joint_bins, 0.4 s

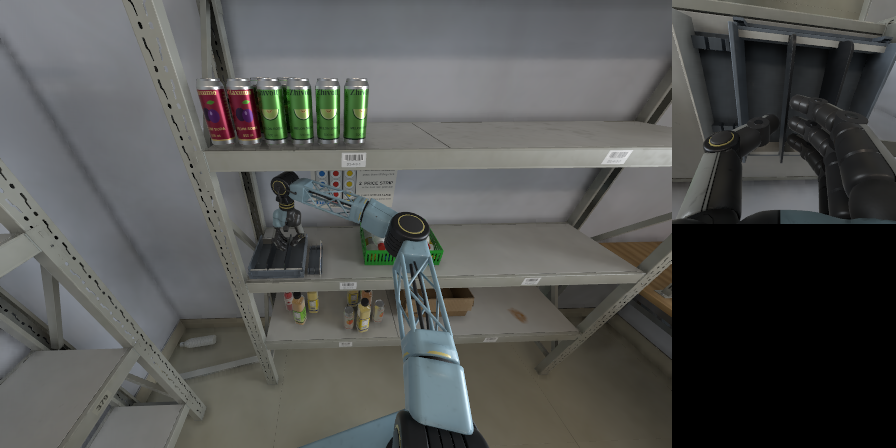R joints 27 79 97 77 101 -95 154, 838 170 1023, 2 7 -100, 20 98 8, 11, tips 0 -18 176, 30 16 178, 0 16 178, -30 16 178. Torso joints 481. Base. Head -15 34. Camera 26 180 1651, 80 -22 -56, -27 -96 0

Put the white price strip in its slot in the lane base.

143 128 130 141 128 122 72 19 128 128 128 128 128 128 128 128 128 128 128 128 128 128 128 128 128 128
